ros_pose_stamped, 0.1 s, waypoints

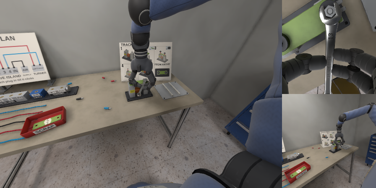R 566 -142 106, -2 -4 -100, -50 -86 5, 7, tips 0 -15 158, 15 14 160, -15 15 160. Base. Head -14 40. Camera 137 -26 433, 74 -18 -65, -24 -97 0
pose: {position: {x: 0.5664, y: -0.1422, z: 0.1063}, orientation: {x: 0.965, y: -0.261, z: -0.005, w: 0.023}}
gripper: {position: 0.0068}
thumb: {thumb_x: 0.0000, thumb_y: -0.0148, thumb_z: 0.1581}
index: {index_x: 0.0152, index_y: 0.0144, index_z: 0.1596}
middle: {middle_x: -0.0152, middle_y: 0.0147, middle_z: 0.1599}
base: {forward: 0.0000, left: 0.0000, turn_left: 0.000}
head: {pan: -0.246, tilt: 0.697}

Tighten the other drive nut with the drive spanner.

pose: {position: {x: 0.5595, y: -0.1416, z: 0.1062}, orientation: {x: 0.966, y: -0.256, z: -0.005, w: 0.024}}
gripper: {position: 0.0000}
thumb: {thumb_x: 0.0000, thumb_y: 0.0011, thumb_z: 0.1478}
index: {index_x: 0.0152, index_y: -0.0009, index_z: 0.1514}
middle: {middle_x: -0.0152, middle_y: -0.0033, middle_z: 0.1494}
head: {pan: -0.236, tilt: 0.697}
